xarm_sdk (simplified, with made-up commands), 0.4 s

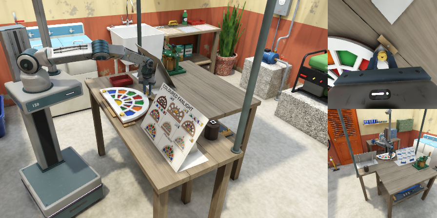R 318 616 52, 1 -1 -100, 83 55 0, 27. Base. Camera 1473 -387 870, -60 61 -53, 70 71 3
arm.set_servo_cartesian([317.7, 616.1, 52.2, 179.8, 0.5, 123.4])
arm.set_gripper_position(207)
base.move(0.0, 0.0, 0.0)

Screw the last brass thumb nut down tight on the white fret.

arm.set_servo_cartesian([316.7, 618.0, 53.9, 179.5, -0.3, 66.0])
arm.set_gripper_position(108)
